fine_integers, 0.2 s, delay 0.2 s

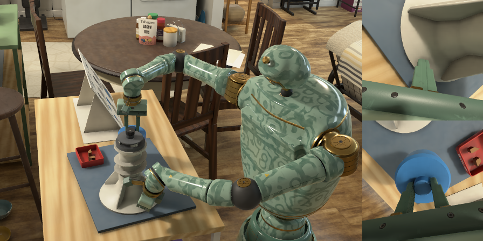R 444 -440 165, -1 -1 -100, 87 -49 0, 30. L 542 -155 37, 0 -44 -90, -74 -61 30, 0. Base. Camera 1144 951 1126, -48 -72 -51, -85 53 5
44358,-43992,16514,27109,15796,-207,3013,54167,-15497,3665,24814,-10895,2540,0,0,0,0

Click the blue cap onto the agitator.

46489,-40278,27152,27135,15836,-106,2114,54187,-15517,3611,24822,-10870,2533,0,16,-2,-2
